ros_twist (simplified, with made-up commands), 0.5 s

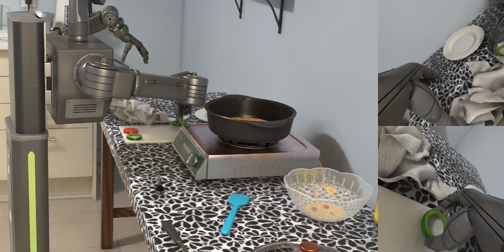R 479 216 34, 0 0 -100, 45 89 0, 47, tips 13 9 105, 20 69 106, 5 68 106, -8 34 53, -18 33 48. L 365 437 225, 0 0 -100, -100 0 0, 81, tips 13 10 103, 18 -89 104, 3 -90 105, -11 -90 102, -24 -88 86. Base. Camera -325 -1831 682, 37 88 -29, 93 -37 5

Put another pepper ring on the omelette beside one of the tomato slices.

right_twist: {linear: {x: 0.001, y: -0.001, z: 0.065}, angular: {x: 0.00, y: 0.00, z: 0.00}}
right_gripper: {position: 0.031}
right_thumb: {thumb_x: 0.000, thumb_y: 0.000, thumb_z: 0.000}
right_index: {index_x: 0.001, index_y: -0.002, index_z: -0.001}
right_middle: {middle_x: 0.000, middle_y: 0.000, middle_z: 0.000}
right_ring: {ring_x: 0.000, ring_y: 0.000, ring_z: -0.005}
right_little: {little_x: 0.000, little_y: 0.000, little_z: -0.006}
left_twist: {linear: {x: 0.000, y: 0.000, z: 0.000}, angular: {x: 0.00, y: 0.00, z: 0.00}}
left_gripper: {position: 0.081}
left_thumb: {thumb_x: 0.000, thumb_y: 0.000, thumb_z: 0.000}
left_index: {index_x: 0.000, index_y: 0.000, index_z: 0.000}
left_middle: {middle_x: 0.000, middle_y: 0.000, middle_z: 0.000}
left_ring: {ring_x: 0.000, ring_y: 0.000, ring_z: 0.000}
left_little: {little_x: 0.000, little_y: 0.000, little_z: 0.000}
cmd_vel: {linear: {x: 0.000, y: 0.000}, angular: {z: 0.000}}
